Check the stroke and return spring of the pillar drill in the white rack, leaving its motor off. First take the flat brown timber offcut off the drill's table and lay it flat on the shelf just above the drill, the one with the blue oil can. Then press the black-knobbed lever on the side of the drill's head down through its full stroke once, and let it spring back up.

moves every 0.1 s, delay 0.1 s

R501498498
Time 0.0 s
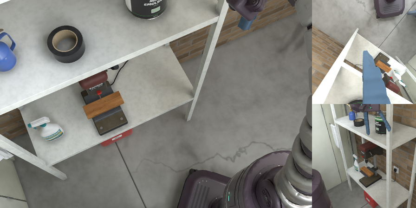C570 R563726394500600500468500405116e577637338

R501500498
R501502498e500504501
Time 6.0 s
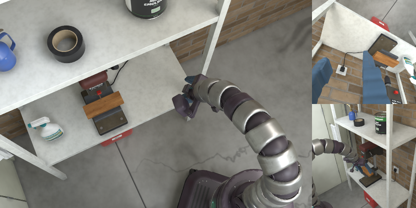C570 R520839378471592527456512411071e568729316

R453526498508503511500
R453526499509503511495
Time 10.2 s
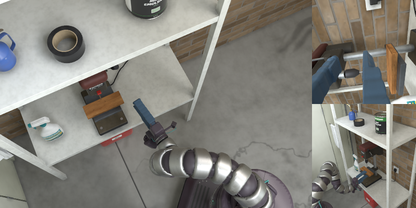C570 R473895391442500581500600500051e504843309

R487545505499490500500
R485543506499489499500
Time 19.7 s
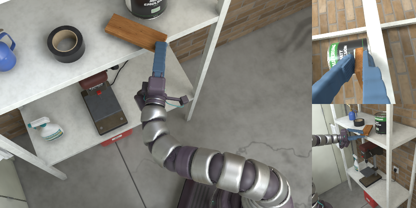C570 R502757394510500600500600500018e539731286

R501506501500500500512
R501502499
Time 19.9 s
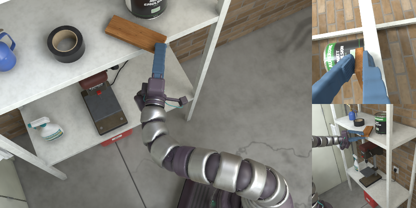C570 R501760395510500599500600500018e537733287

R501500499
hold
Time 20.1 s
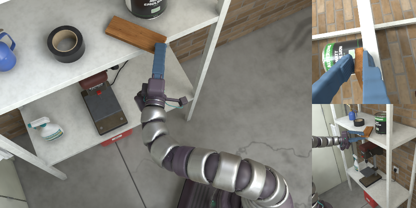C570 R501760395510499600500600501028e537733287

hold
R503501499
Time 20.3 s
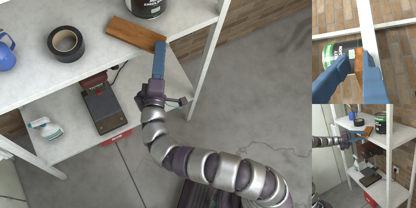C570 R501760395510499600500600501030e537733287

R506502498
R511502495
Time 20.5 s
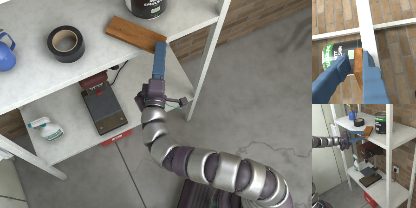C570 R502761395510499600500600501030e537733287

R515500493
R516497493499501500500e510496493
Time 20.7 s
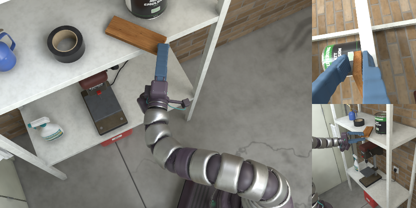C570 R504762393509499600500600501030e538733286

R513495495499501500492
R508489497
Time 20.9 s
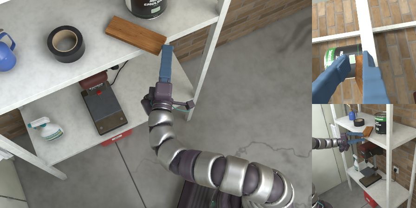C570 R507761392510499600500600500030e541732284

R504483498500501500486
R497484501
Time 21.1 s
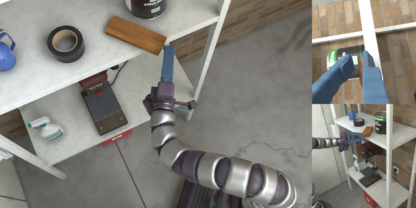C570 R509758391510500600500600500019e543731284

R490488504
R486493506
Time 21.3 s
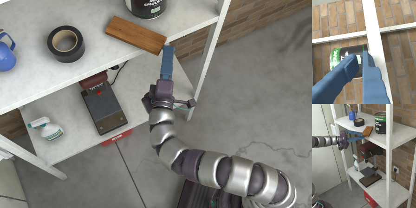C570 R507756392511500599500600500012e544730284

R483497506
R482498507
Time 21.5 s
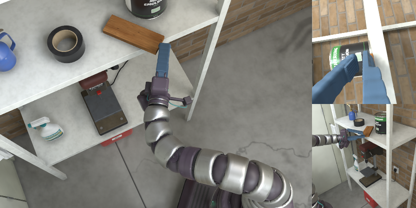C570 R504755394511500599500600500012e541730286

R483498507
R484498507
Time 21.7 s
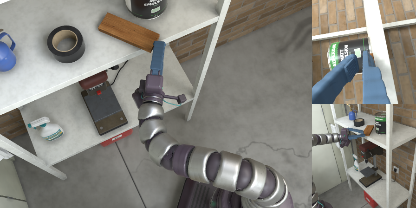C570 R499755396512500599500600500012e537731287

R484499507
R483499507
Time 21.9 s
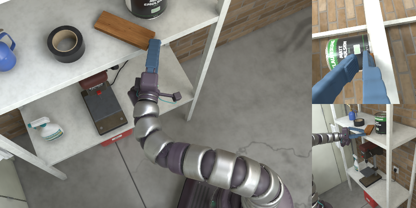C570 R496755397512500599500600500012e534732289

R483499507
R484499506500498500500
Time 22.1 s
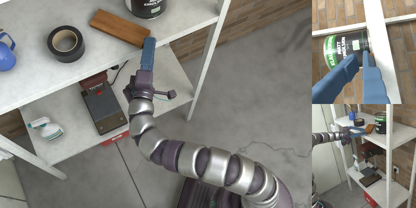C570 R492755399512500599500600500012e530733291

R486499506
R492499504
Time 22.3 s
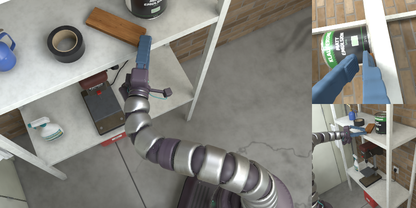C570 R488755401511500599500600500012e527734292

R498499501
hold
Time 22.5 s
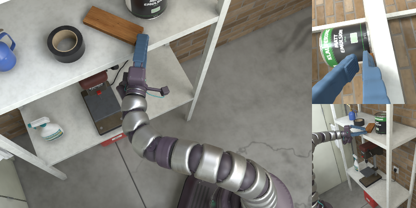C570 R487755402511500599500600500012e526735293

hold
R505498490
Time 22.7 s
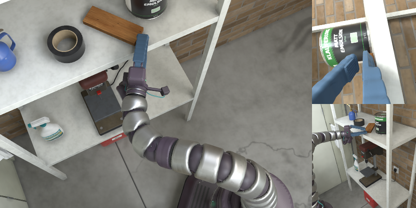C570 R487755402510500599500600500012e526735293

R509498479
R513500467
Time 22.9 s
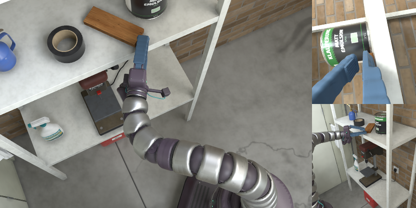C570 R488755399510500600500600500012e527735292

R513504462499499500500e514494471
R505519467496496499500e513497475
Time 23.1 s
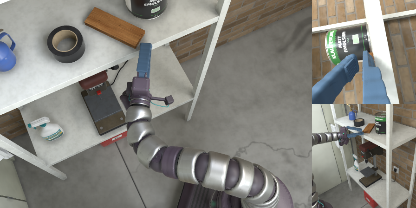C570 R490755391508499600500600501012e530733287

R494532476494492499500
R485545488492489499500
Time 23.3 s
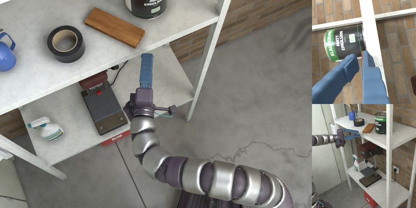C570 R490760385503502600501600498012e533733281

R479548495492488499500
R477551498491487498500
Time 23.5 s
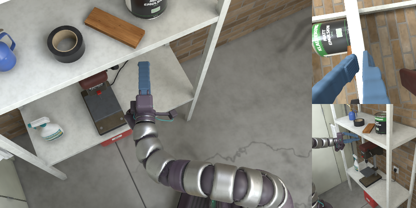C570 R486771383495506600502600494012e534734279

R477550499491486498500e498510504
R477547503491486498500e495511506
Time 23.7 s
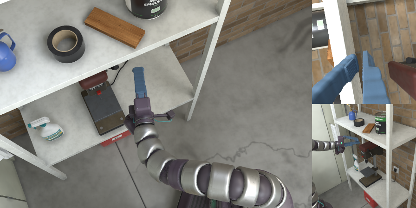C570 R480782383485512598504599489012e533737280

R476544507491487498500
R474539514492488499500
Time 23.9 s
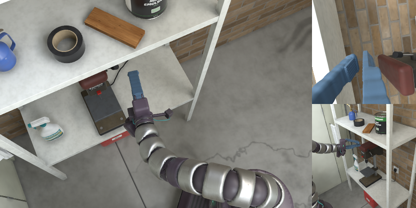C570 R475792384476517596507599484012e531740281

R473533521492488499500
R475524527493489499500
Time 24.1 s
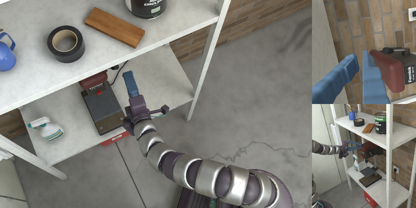C570 R469801388469522593509598480012e528744284

R476516531495490499500
R476513532496492499500
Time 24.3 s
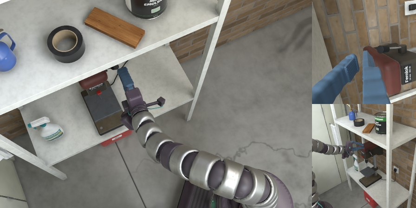C570 R463806395464526590511597477012e525746291

R476510532496492500500
R481505526497493500500
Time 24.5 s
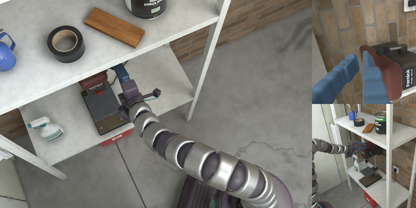C570 R458809402461529587513596474012e522748298

R488503519498494500500
R494497509
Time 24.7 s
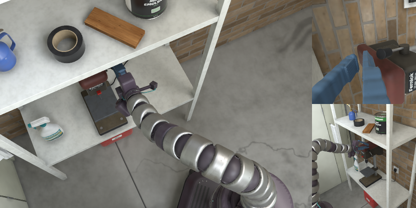C570 R454811408458531585515595472012e521750305

R498497502
hold
